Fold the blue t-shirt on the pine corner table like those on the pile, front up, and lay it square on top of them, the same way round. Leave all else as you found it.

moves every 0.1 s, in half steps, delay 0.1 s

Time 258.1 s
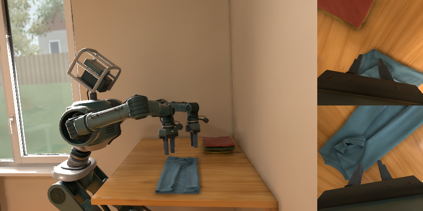C506 R510594554499599489447491416042e483524491 L546596578498599488511488401044e501544644

R501512569494470502500 L505512496497516497500
R501514569496470502500 L505512496497516499500
R504514566496472500500 L504512494497516499500
R507514562496474500500 L503510492497514499500
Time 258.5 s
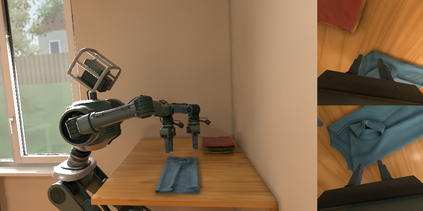C506 R510596567500599486464487408042e486526503 L547598577498599486501486401044e501545644

R508514560496476502500 L502512495497512497500
R508514555496478502500 L502512495497512497500e499500503
R508514551496480502500 L501510497497512499500
R508514544498482501500 L501508497497510499500
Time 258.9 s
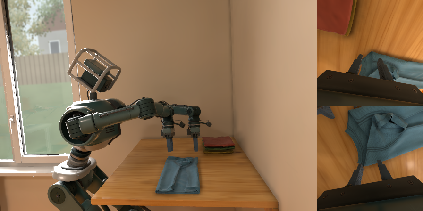C506 R511599579502599483481484403042e487530517 L547601575498599484491483402044e501546644

R507508527 L501506497
R504502509499496498500 L501502497500502500500
hold
L500500500
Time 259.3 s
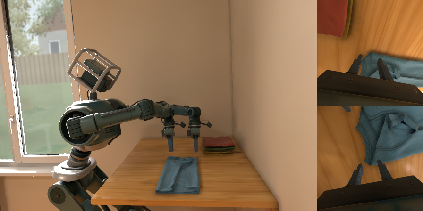C506 R513600584503598482487483402042e486532524 L547601575498599483487483402044e502547643

R500502500500500500506
R499504498 L497502499
R498506496503500501500 L493506494
R498508496 L491508495502500499500
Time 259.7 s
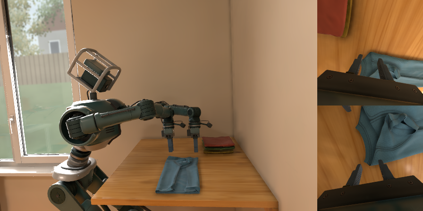C506 R512601584503598482488483402048e486532524 L547602575498598483487483402044e502547643

R499510498503502501500 L491508495
R499510498503502501500 L493506494502500499500
R498510496503500501500 L493508494503500501500
R499510498503500501500 L493508494
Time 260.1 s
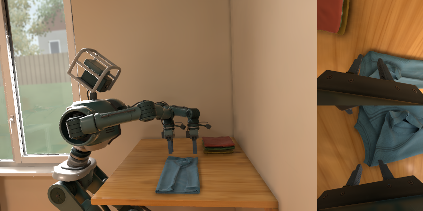C506 R512603583502599484487485402048e487533522 L545603574498599484487484402044e502547643

R500510500503500501500 L497510497502500499500
R500510500503500501500 L497510499502500499500
R499512498 L499512498
R499512498 L499512498502500499500
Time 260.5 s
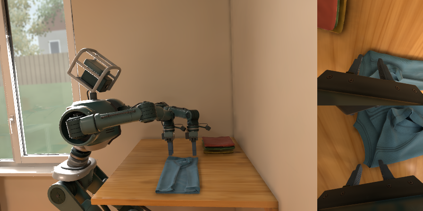C506 R512605583501599486487486402048e487534521 L544605573498599486487486402044e502548642

R500512500502500499500 L500512500
R500510500 L500512500
R500510500 L500512500
R500510500 L500512500502500499500
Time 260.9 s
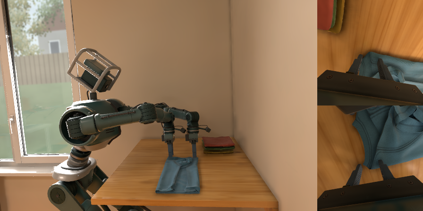C506 R512608583502599487487487402048e487536521 L545608573498599486487486402044e502549642

R500510500 L500510500
R500510500 L500510500
R500510500502500499500 L500512500
R500508500 L500512500
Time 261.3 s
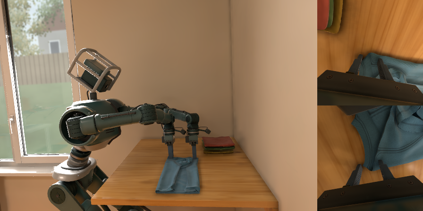C506 R512609583502599487487487402048e487537521 L544610573499599487487487402044e502550641

R500500500500500500500 L500496500
hold
R500500500498500501500
hold
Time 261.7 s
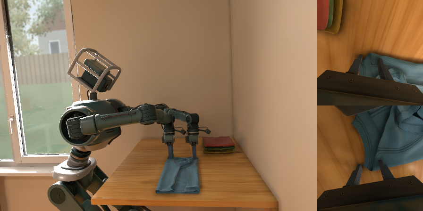C506 R512609583502599488487488402048e487537520 L544610573499599487487487402044e502550641

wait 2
L499502498
R500504500 L499504498
R500506500 L499506498
R500508500 L502508499
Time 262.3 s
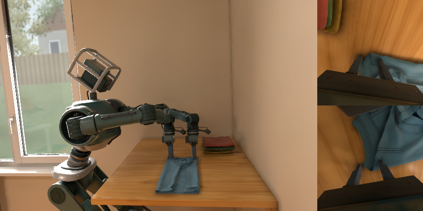C506 R512609583502599487487488402048e487537521 L544611573499599487487487402044e502551641

L502510499
hold
hold
L500508500
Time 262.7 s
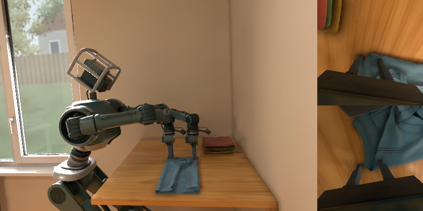C506 R512609583502599488487488402048e487537521 L544611573499599488487488402044e502551641

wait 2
R500506500498500501487 L502508499498500501490
hold
L500508496498500501500
L500506494
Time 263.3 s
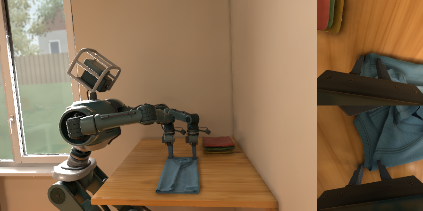C506 R512610584502599488487488402036e487537521 L545611573499599488487488402035e502551641

R500506494
hold
hold
R500506494498500501490 L500506494498500501489
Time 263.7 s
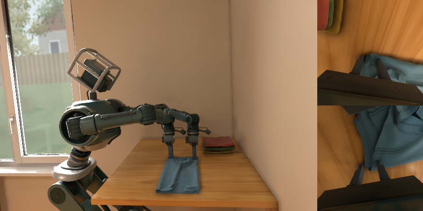C506 R512610583502599488487488402036e487537521 L545611573499599488487488401035e502551641

R500506494498500501490
hold
R501506497498500501497 L501506502
hold
